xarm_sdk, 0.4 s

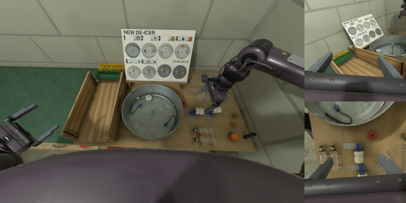R 436 -258 179, -2 19 -98, 100 2 -2, 110. L 284 434 268, 82 -57 -7, -56 -75 -34, 110. Base. Camera 121 3 685, 51 2 -86, 3 -100 0
right.set_servo_cartesian([436.2, -258.1, 179.0, -178.8, -10.9, 91.1])
right.set_gripper_position(850)
left.set_servo_cartesian([283.9, 434.4, 268.2, -101.4, -69.4, -114.4])
left.set_gripper_position(850)
base.move(0.0, 0.0, 0.0)

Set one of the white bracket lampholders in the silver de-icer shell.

right.set_servo_cartesian([445.4, -287.3, 189.4, -179.7, -7.1, 88.4])
left.set_servo_cartesian([283.9, 434.6, 268.1, -101.5, -69.3, -114.4])
base.move(-0.1, -0.1, 0.0)
